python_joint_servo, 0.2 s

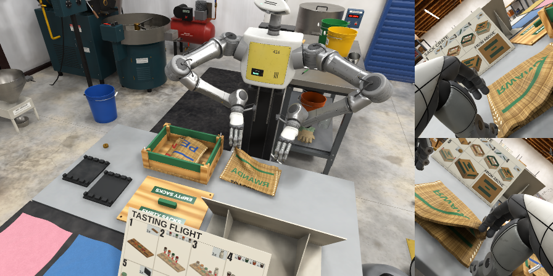R joints 80 42 -117 133 2 -85 124, 526 -43 88, 30 5 -95, 94 18 30, 50, tips 13 18 134, 25 85 136, 7 83 135, -12 84 132. L joints 79 60 -125 132 -14 -74 128, 554 168 85, 38 -4 -93, -92 11 -38, 50, tips 13 -18 134, 25 -84 135, 7 -84 135, -12 -84 132. Torso joints 717. Base. Camera 1598 151 918, -76 -25 -60, -33 94 2
right.servo_j([1.400, 0.738, -2.034, 2.326, 0.029, -1.481, 2.165])
right.gripper.move(0.050)
right.move_thumb(0.013, 0.018, 0.134)
right.move_index(0.025, 0.085, 0.136)
right.move_middle(0.007, 0.083, 0.135)
right.move_ring(-0.012, 0.084, 0.132)
left.servo_j([1.377, 1.042, -2.182, 2.303, -0.247, -1.298, 2.236])
left.gripper.move(0.050)
left.move_thumb(0.013, -0.018, 0.134)
left.move_index(0.025, -0.084, 0.135)
left.move_middle(0.007, -0.084, 0.135)
left.move_ring(-0.012, -0.084, 0.132)
torso.move(0.717)
base.move(0.000, 0.000, 0.000)

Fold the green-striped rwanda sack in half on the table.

right.servo_j([1.400, 0.738, -2.033, 2.325, 0.030, -1.481, 2.165])
right.move_index(0.025, 0.084, 0.136)
left.move_thumb(0.013, -0.017, 0.134)
left.move_middle(0.007, -0.084, 0.136)
